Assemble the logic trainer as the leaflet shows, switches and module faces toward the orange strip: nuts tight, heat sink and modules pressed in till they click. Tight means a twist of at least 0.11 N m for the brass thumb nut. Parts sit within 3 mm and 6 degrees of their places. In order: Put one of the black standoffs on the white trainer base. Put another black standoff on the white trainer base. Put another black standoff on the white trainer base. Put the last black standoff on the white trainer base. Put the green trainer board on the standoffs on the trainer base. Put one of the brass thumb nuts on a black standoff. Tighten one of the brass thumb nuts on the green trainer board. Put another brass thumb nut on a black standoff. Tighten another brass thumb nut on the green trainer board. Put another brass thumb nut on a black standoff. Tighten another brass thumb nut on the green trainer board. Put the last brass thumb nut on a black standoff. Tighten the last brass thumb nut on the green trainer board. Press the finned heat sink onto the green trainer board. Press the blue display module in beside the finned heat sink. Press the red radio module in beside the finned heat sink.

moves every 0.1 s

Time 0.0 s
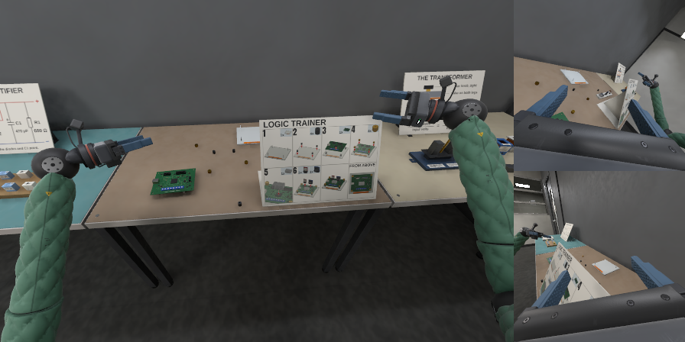C542 R597575412413507549546477585110e654641281 L416591386576507564562462431110e368669255

R499498499 L499499499
R499497499 L499497499
R500492499e498494503 L499493499e501494503
R500486498e498487503 L500486499e501487503
R500479498e498480503 L500479498e501480502
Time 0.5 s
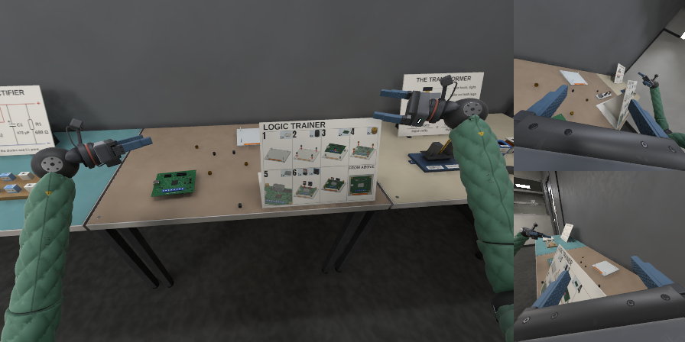C542 R597574412413507549546477585110e654642281 L416591386576507564562462431110e368670255

R499475498e498477504 L500475498e500477504
R499470499e499474506 L499471499e498475506
R499472499e499476505 L499473499e499476505
R500474499e499477504 L499474499e499477504
R500478499e498479503 L499478499e501479503
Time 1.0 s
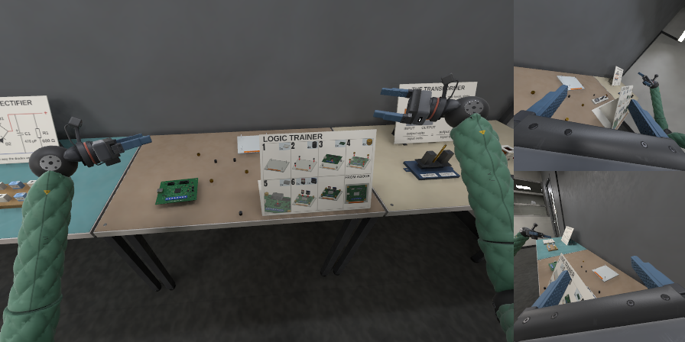C542 R597573412413507549546477585110e655641282 L416589386576507564562461431110e368669256

R500477499e498479503 L500477499e501478503
R499477499e497479503 L500477499e501478503
R499476498e498478504 L499476499e500477503
R499477498e498478504 L499477499e500478503
R500477499e498479504 L499478499e501478503
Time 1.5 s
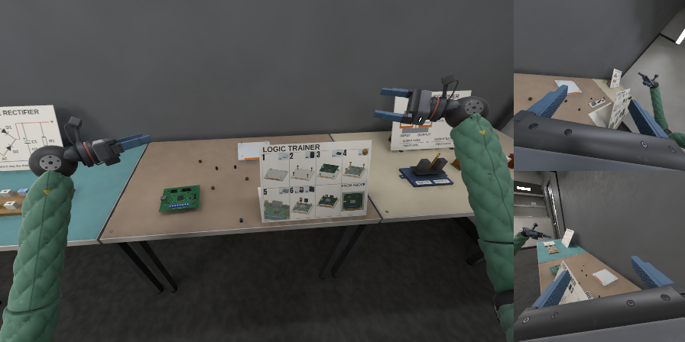C542 R597573412413507549546477585110e655641281 L416589386576507564562462431110e368669256

R500477499e498478504 L500477499e501478503
R499477499e498478504 L499477498e501478503
R499476498e498478504 L499477498e501478503
R499477498e497479504 L499478499e501478503
R500479499e497479503 L500479499e502478502
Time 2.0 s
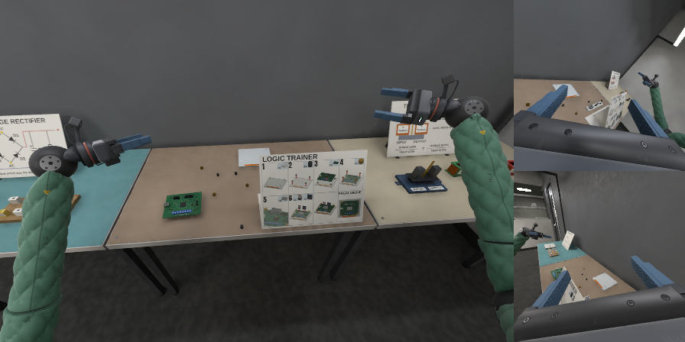C542 R597573412413507549546477585110e655641281 L416590386576507564562462431110e368670255

R499483499e496481502 L500483499e503480500
R499489499e497488502 L500490498e503488501
L499496499
L499499499
hold
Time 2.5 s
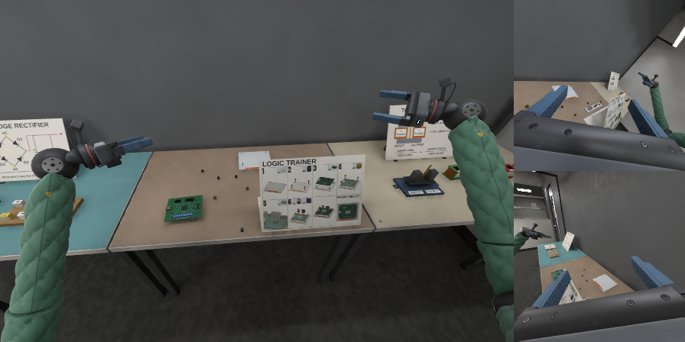C542 R597575412413507549546477585110e654641281 L416591386576507564562462431110e368669254

hold
hold
B501499500
R500498498 B505497499
B511494498
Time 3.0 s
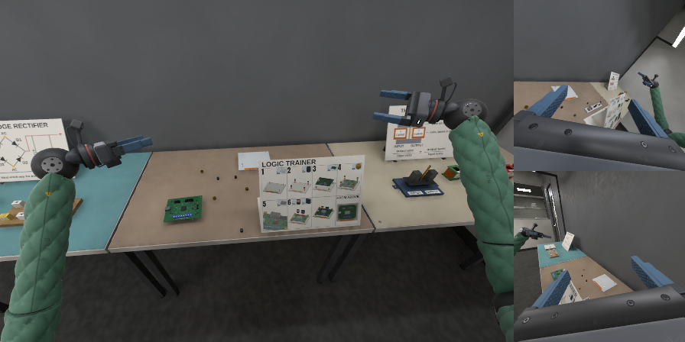C542 R597574412413507549546477585110e654641281 L416591386576507564562462431110e369669255

B518491498
B524488497
B529485496
B534482495
B537481495
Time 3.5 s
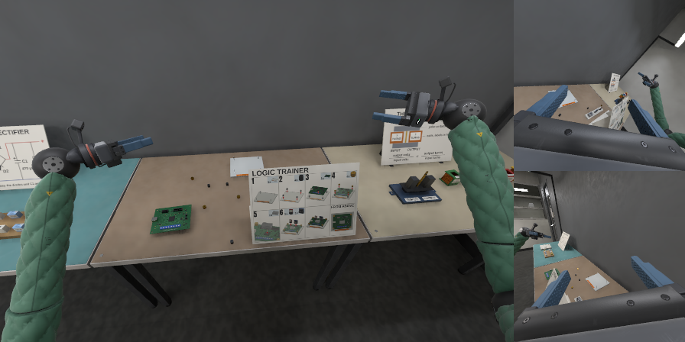C542 R597575412413507549546477585110e653641279 L416591386576507564562461431110e368669253

B539479494
B541478494
B541478494
B540479494
B538480494
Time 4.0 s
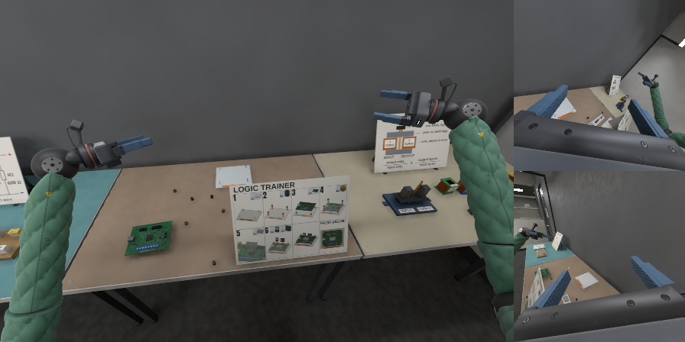C542 R597575412413507549546477585110e653641279 L416591386576507564562462431110e367669252

B536481495
B531484495
B526486496
B520489497
B514493498
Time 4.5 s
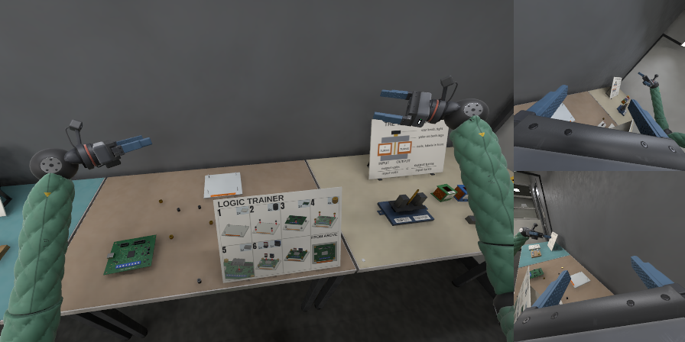C542 R597575411413507549546477586110e653641279 L416591385576507564562462431110e367669252

B507497499
hold
hold
hold
hold
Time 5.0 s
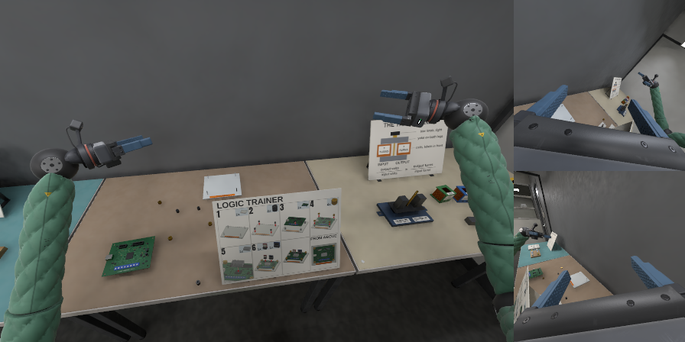C542 R597574412413507549546477585110e655641281 L416591385576507564562462431110e369669255

hold
hold
L502499499
L504498499500501500500
L508497501499502500500
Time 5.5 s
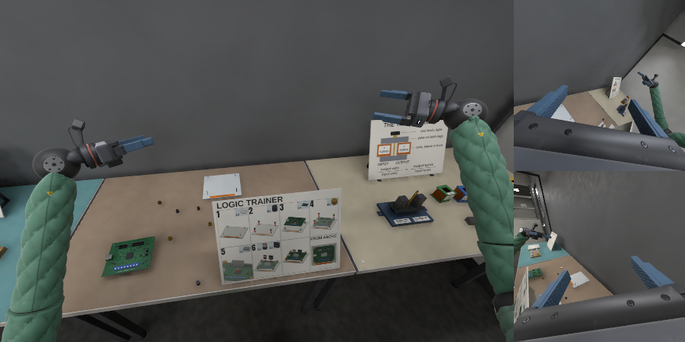C542 R597574412413507549546477585110e654641281 L417591386577507564561461431110e369669255

R499498498 L511497503499502499500
L515497504498502499500
L519497505498503500500
L522496505498504500500
L525496506498504500500
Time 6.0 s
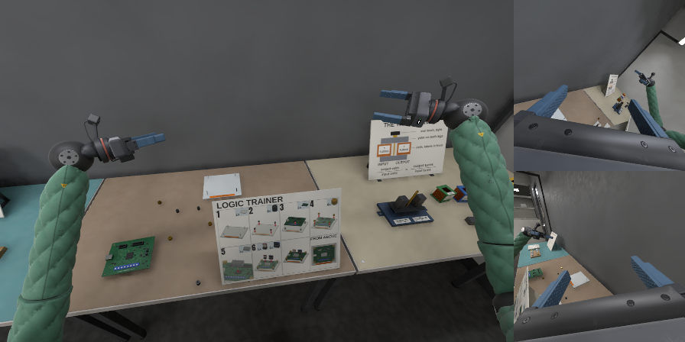C542 R597574412413507549546477585110e654641280 L427590389580509559557458429110e368668261

L528495506497504500500
L531495506496505500500
L534495506496505500500
L537495506496505500500
L539495505496506501500
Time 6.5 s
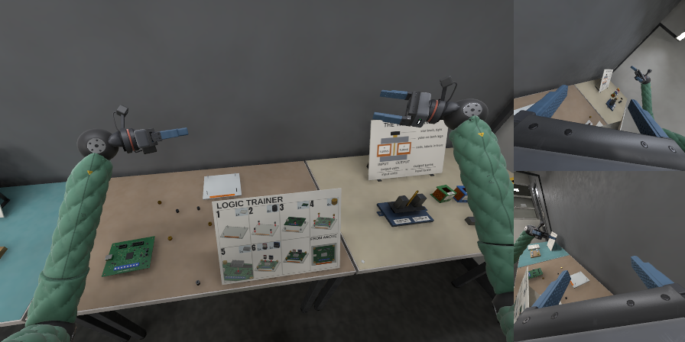C542 R597574412413507549546477585110e654641280 L445588393585513551551454428110e370665273

L541495503495506501500e504490533
L544494503495506502500e503488534
L544495501495506502500e504486534
L546495500495506503500e505485536
L546497499495506504500e505484536
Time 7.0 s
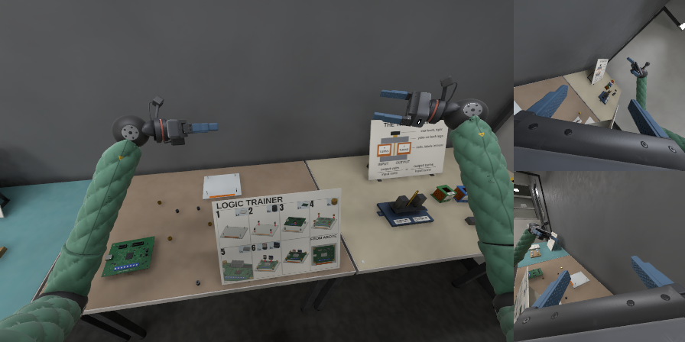C542 R597574411413507549546477585110e654641280 L468586394589521541545449427110e371659288

L547497498495506505500e506482538
L548499496494506505500e506480537
L547501495494505506500e506479536
L546502493494505506500e505477537
L544503492495505507500e505476536
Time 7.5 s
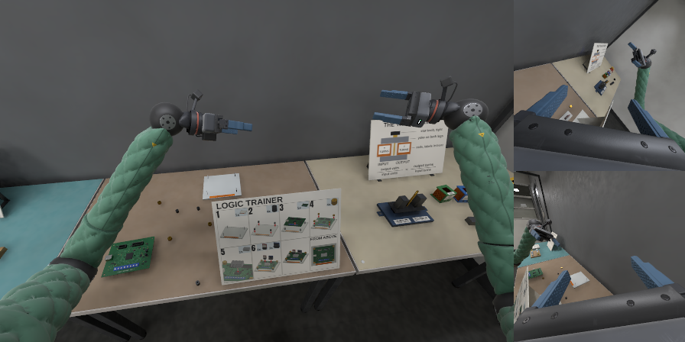C542 R597574411413507549546477585110e654641280 L493587392590533529543446428110e373649306

L543506491495504508500e506474536
L541507491495503509500e506472535
L538510490495503509500e506472533
L535511489495502510500e506470533
L532514489495501510500e505469531
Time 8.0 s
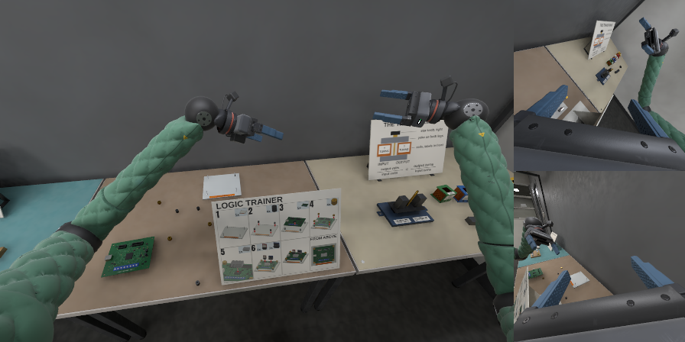C542 R597574411413507549546477585110e654641279 L513593388584550521549447431110e374635323

L528515490496500511500e505467530
L524517491496500511500e505467528
L521519492497499511500e504466527
L517521493497498511500e504466525
L512521495498497512500e504466523
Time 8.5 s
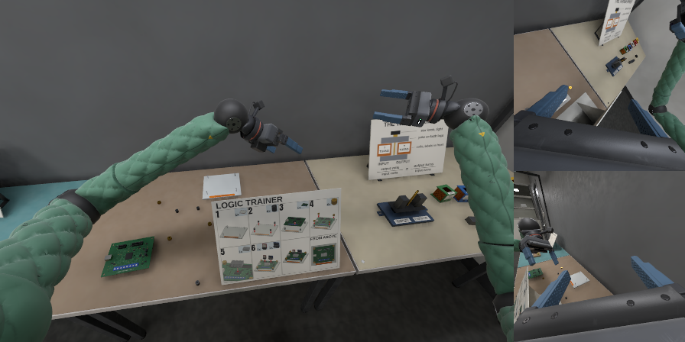C542 R596574411413507549546477585110e654641279 L525603385572567519560454435110e375617336

L508520496498497512500e504466521
L505521497499497511500e504466519
L501521498499496511500e503467517
L497522500499495511500e503467516
L495521502500495511500e503468515
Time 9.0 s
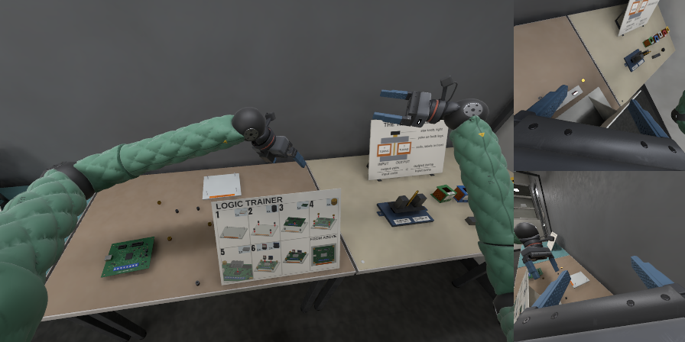C542 R596574411413507549546477585110e654641279 L526616385556580522573466441110e375600345

L492520503501495510500e503469513
L490518504501494510500e503469512
L487517505501494509500e504471510
L486516506501494509500e502471509
L484515506501495508500e502474507
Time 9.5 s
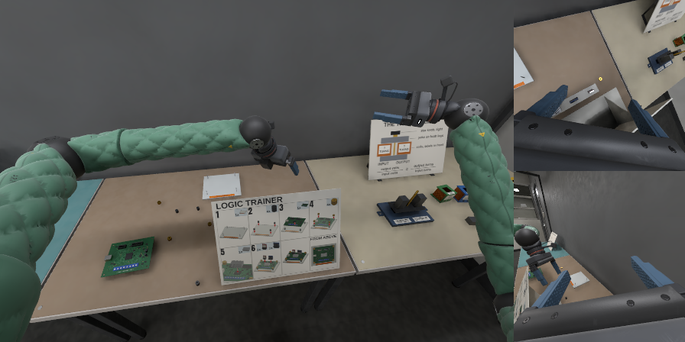C542 R596574411413507549546477585110e654641279 L521626388539587529583479448110e375584350

L483513507502495508500e504475507
L483512507502494507500e503477506
L483511507502494507500e504478506
L483509507502495506500e504479505
L484507507502496505500e504482504
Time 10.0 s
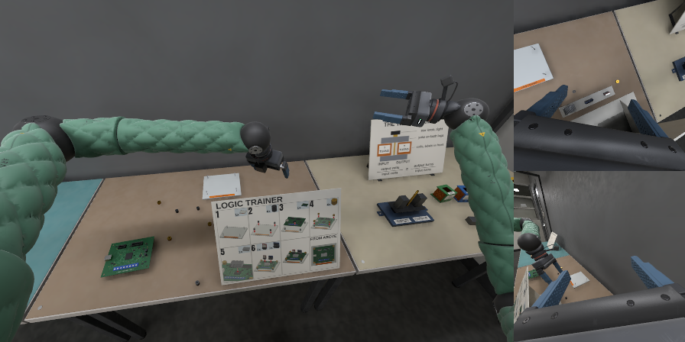C542 R596574411413507549546477585110e654641279 L513632392526590535589491456110e375571352

L484506506502496505500e502484503
L485505505501496504500e504487503
L487503504501497504500e504489503
L489503504501497503500e502493502
L491501503501498502500e504495502
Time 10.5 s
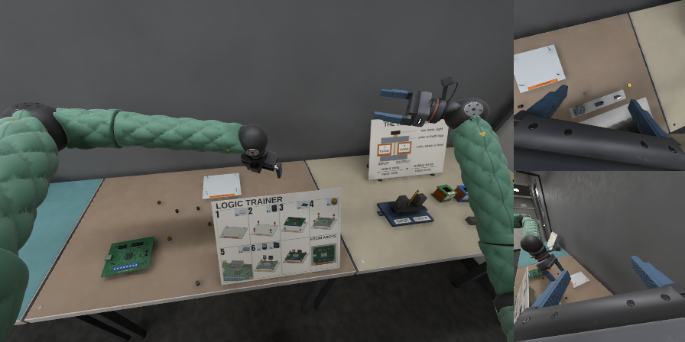C542 R596574411413507549546477585110e654641279 L507635395518591538592498461110e374564352

L493502502501498502500e502496502
L495500501
L497499500
hold
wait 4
L499497498
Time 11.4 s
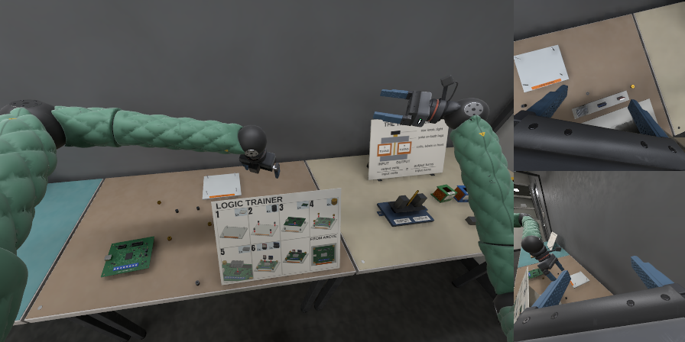C542 R596574411413507549546477585110e654641279 L505635396516591539593500462110e374562352

hold
hold
hold
L495506498500501500500
L492517498500502500460
L486532497500503500460e494518495
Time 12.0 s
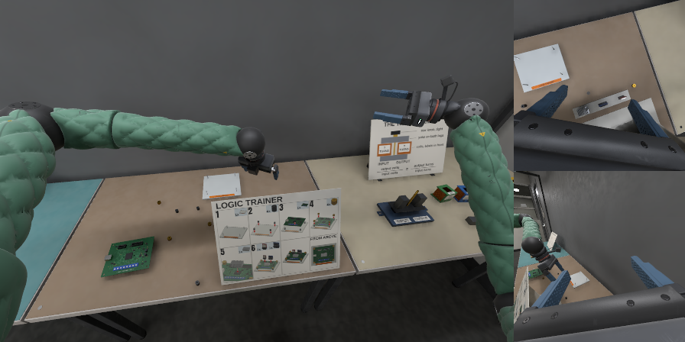C542 R596574411413507549546477585110e654641279 L504638395516591539592500461109e373563352

L482545496501504500460e489523492
L481553496501505499460e491528491
L484556496501506499469e494530492
L491554498501506499500e500530495
L496553498501505500500e506531498
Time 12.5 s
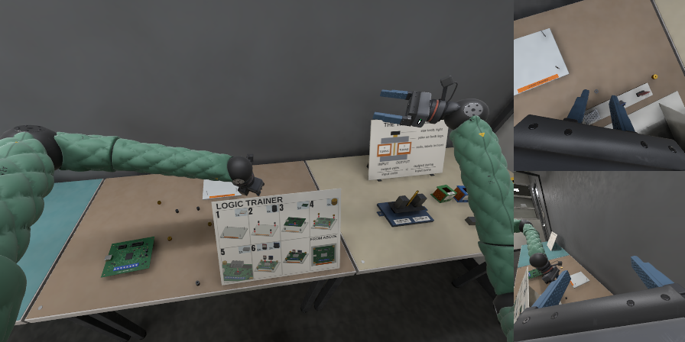C542 R597574411413507549546477585110e654641279 L497664394520590538588500453038e368576347

L499545498501504500500e508528499
L499534499501503500500e507520500
L499521499500502499500
L498515499500502500500
L499507499
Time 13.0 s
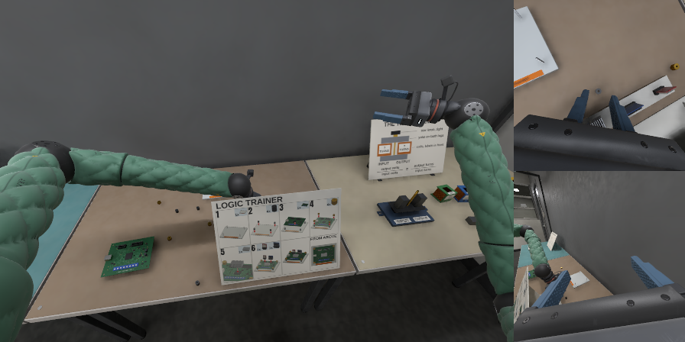C542 R596574411413507549546477585110e654641279 L497681394523590537586500448038e370585346

L499505499
L499503499
L499503499
hold
hold
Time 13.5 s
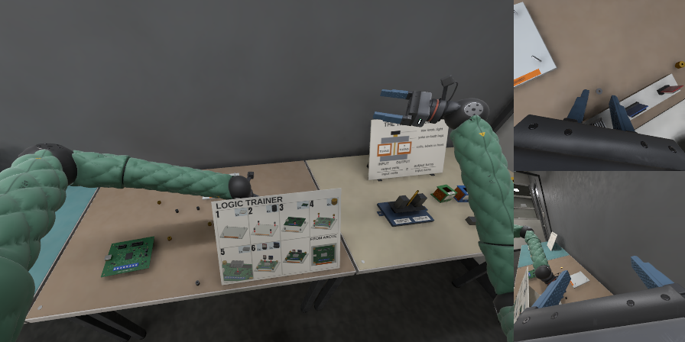C542 R597574411413507549546477585110e654641279 L497684394522590537585500448038e370587346

hold
L501505502
L502512504
L503517506500501499500e512510504
L503516506e512509504
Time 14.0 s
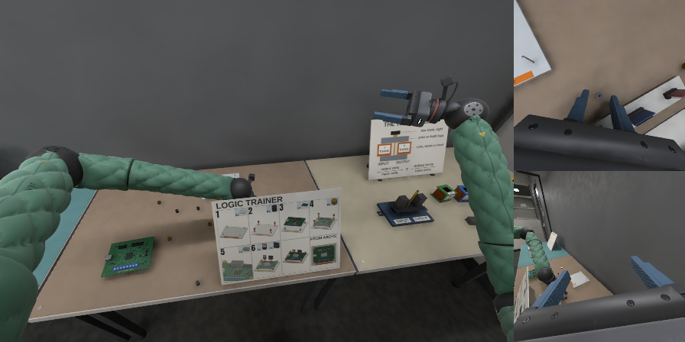C542 R597574411413507549546477585110e654641279 L498689396523590537585500447038e372589347

L502512504e512508504
L501507501
L500501500
hold
L500498499500500500462
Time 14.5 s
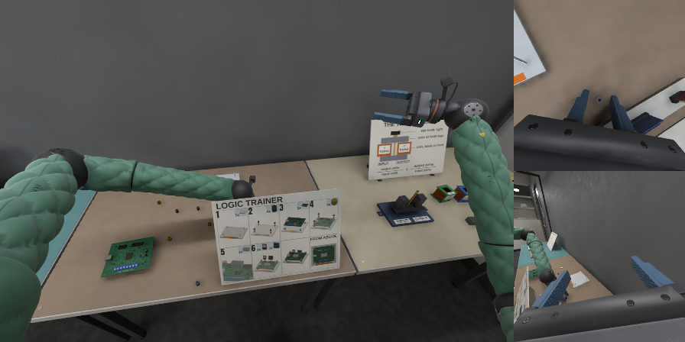C542 R596574411413507549546477585110e654641279 L499692397523590537585500447038e374591347

L499499499
hold
L499499499
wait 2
L498490500500497500500
L494482504500494500500
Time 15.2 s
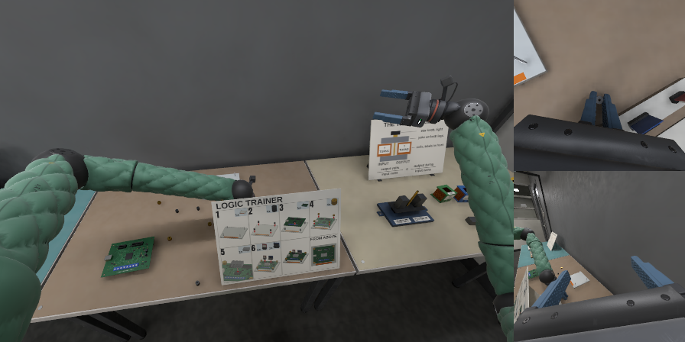C542 R596574411413507549546477585110e654641279 L498691397523590537586500448012e374591347

L480477515500490500500
L466480526500486500500e488489496
L457481534500484500500e486487495
L456484535500484500500e488490495
L462488531500486500500e492495496
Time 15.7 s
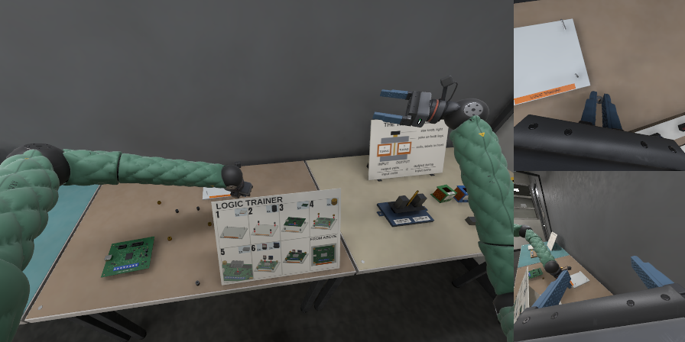C542 R596574411413507549546477585110e654641279 L482681411514590541595499470011e366585344

L471493523501489500500e498498499
L483498513501493500500e502501501
L491502505501496500500e505505502
L497503500500498500500
hold
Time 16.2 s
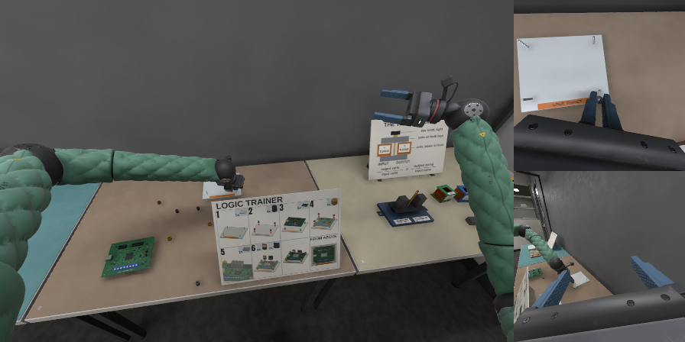C542 R597574411413507549546477585110e654641279 L474681417508590543598500482011e364584342

hold
hold
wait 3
L501499505
L502500510
L502501510
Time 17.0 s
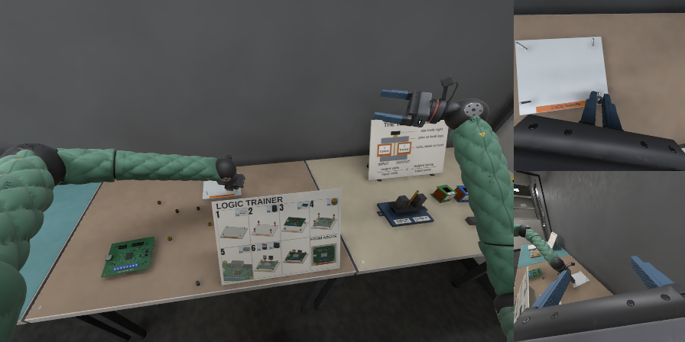C542 R597574411413507549546477585110e654641279 L475681420508590543598500482011e365585343

L501501506
L500500502
L499500500
L498501499
L499503499
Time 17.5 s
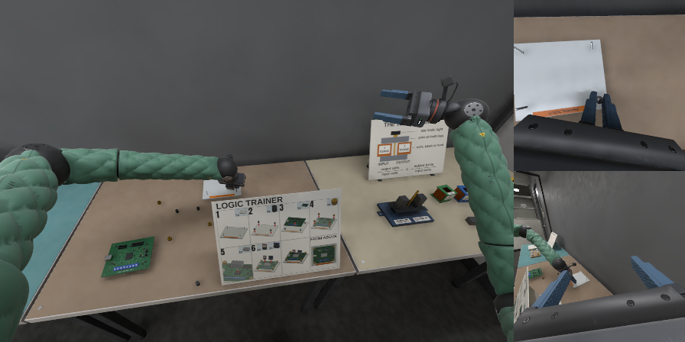C542 R597574411413507549546477585110e654641279 L475683421508590543598500482011e366585344

L499504499
L499506499
L499508499
L499510499
L500509499
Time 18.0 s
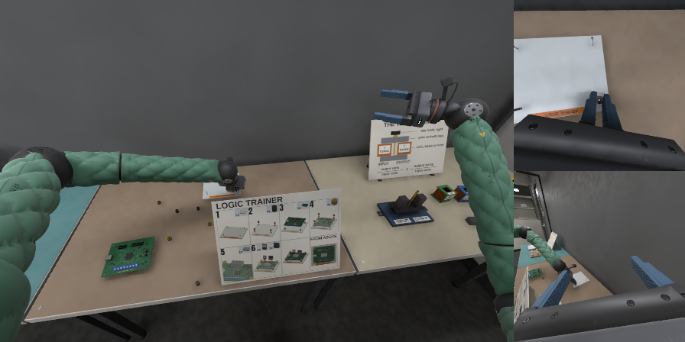C542 R597574411413507549546477585110e654641279 L475687422508590543598500482011e367588344

L500507499
L499504499
L499501499
L499500499
hold
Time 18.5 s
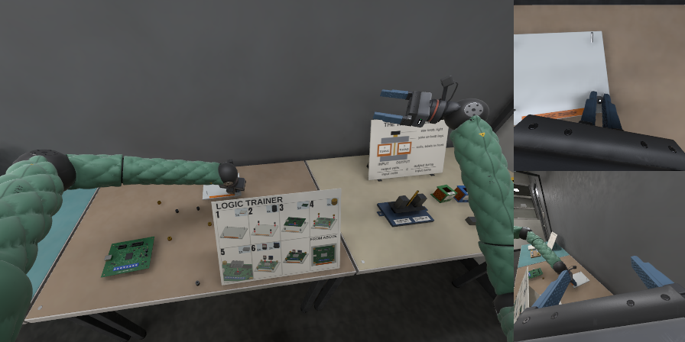C542 R597574411413507549546477585110e654641279 L475689421508590543598500482011e367589343

hold
hold
L499498499500500500516
hold
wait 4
L499491499e504495504
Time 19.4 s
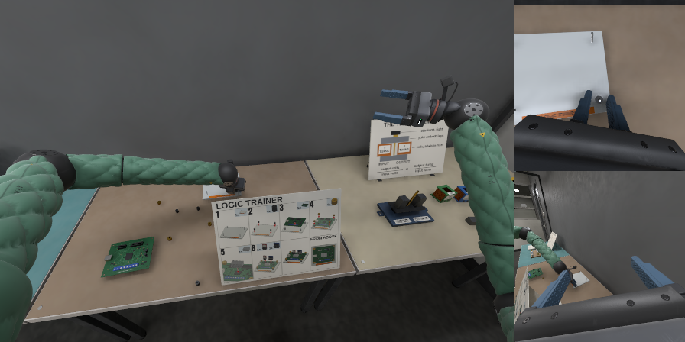C542 R597574411413507549546477585110e654641279 L475689421508590543598500482027e367589343

L497483497500499500500e501492503
L485478490500497500500e490490496
L471481479500495500511e477492486
L457487472500493500500e468494478
L452496467500493500500e465497473
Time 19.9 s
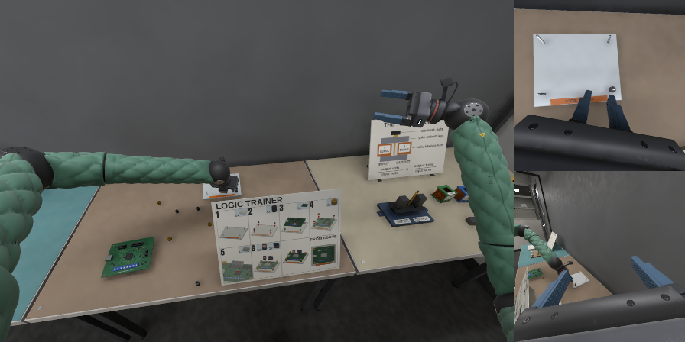C542 R596575411413507549546477585110e654641279 L465681415505590544599500488038e357584337

L450502466500493500500e466499471
L450502466500493500500e466497469
L452502467500493500500
L454502468500493500500
L462505473500495500500
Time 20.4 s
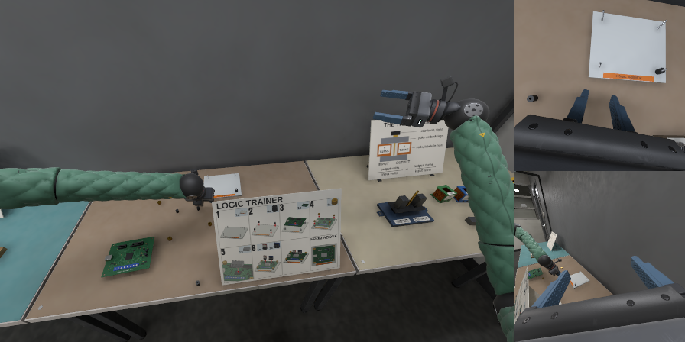C542 R597574411413507549546477585110e654641279 L441683398500590544600500501038e338583319

L475506482500497500500
L487506491500498500500
L494505496
hold
L500500499
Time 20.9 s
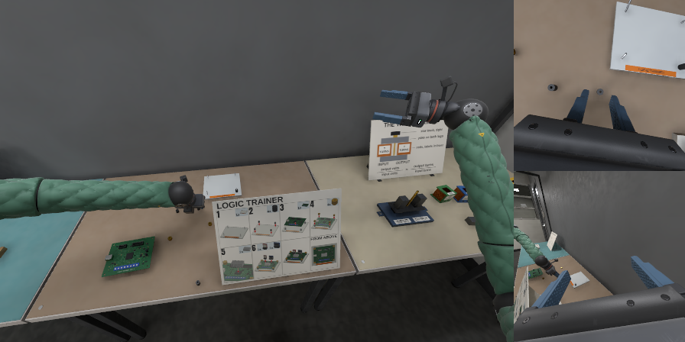C542 R597575411413507549546477585110e654641280 L434686393499590544600500504038e334583314

hold
hold
hold
hold
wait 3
L500499500500499500500
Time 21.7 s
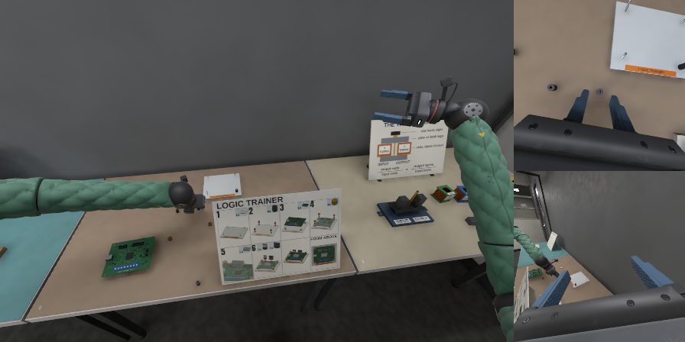C542 R597574411413507549546477585110e654641279 L434686393499590544600500504038e334583314

hold
hold
hold
L500504502e507500509
L500509506e509502511
L500512508e510505511
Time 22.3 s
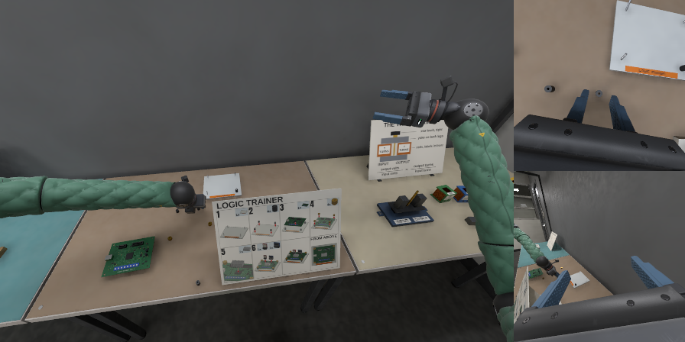C542 R597574411413507549546477585110e655641280 L435688395498590544600500505038e335583316

L500512506e509507509
L500508504e508507507
L500504502
hold
L500500499
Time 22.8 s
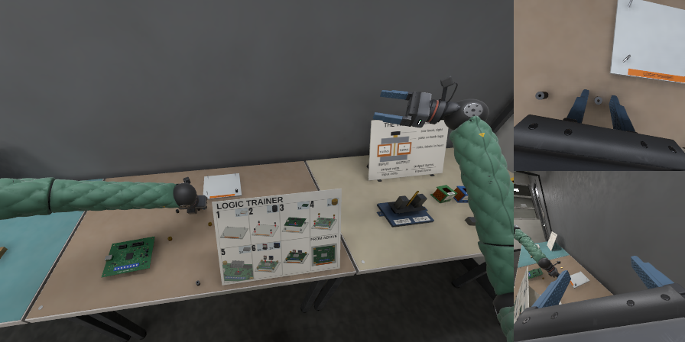C542 R597575411413507549546477585110e654641279 L435692397498590544600500505038e337586317

L499499499500500500462
hold
hold
hold
hold
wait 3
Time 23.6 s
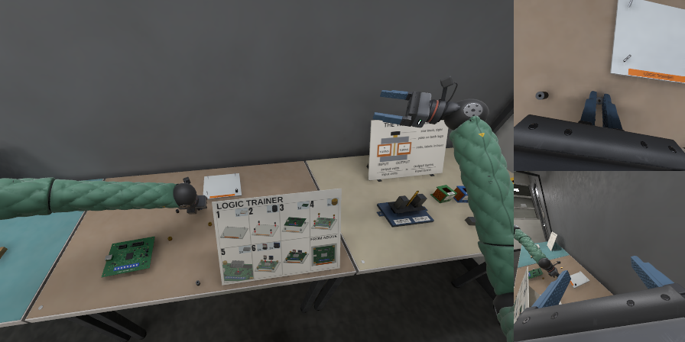C542 R597575411413507549546477585110e654641279 L434692397498590544600500505012e337586317

L500490500500501500500
L502481504
L508474519500502500500
L514474533500503500500e518491524
L516478537e522491528
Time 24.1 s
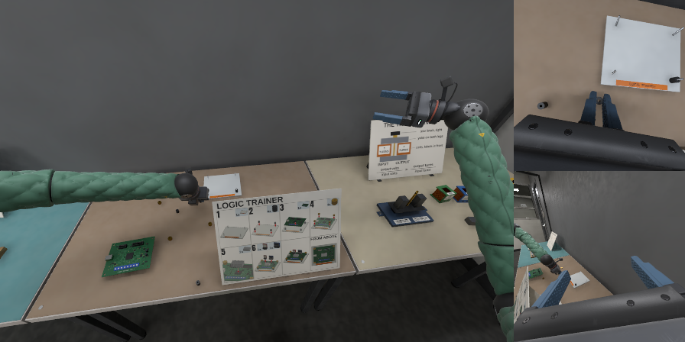C542 R597574411413507549546477585110e655641280 L438684405499590544600500502012e339582321

L513486531500502500500
L508495518
L503500506
L499502499
L499501499
